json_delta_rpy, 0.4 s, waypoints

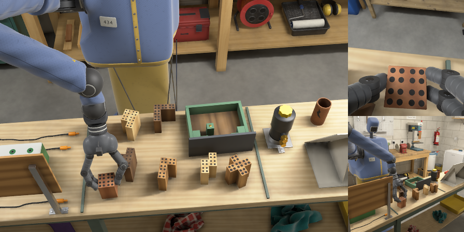R 737 -38 79, 53 6 -85, 11 -99 -1, 49, tips 0 -36 176, 15 36 177, -15 36 177. Base. Camera 1404 217 1258, -62 -2 -78, 1 100 -3

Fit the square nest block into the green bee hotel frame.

{"arm": {"position": {"x": -1.2, "y": 0.2, "z": 22.6}, "grip": 0.22, "thumb": {"thumb_x": 0.0, "thumb_y": 20.6, "thumb_z": -5.9}, "index": {"index_x": 0.0, "index_y": -16.6, "index_z": -4.0}, "middle": {"middle_x": 0.0, "middle_y": -16.6, "middle_z": -4.0}}}
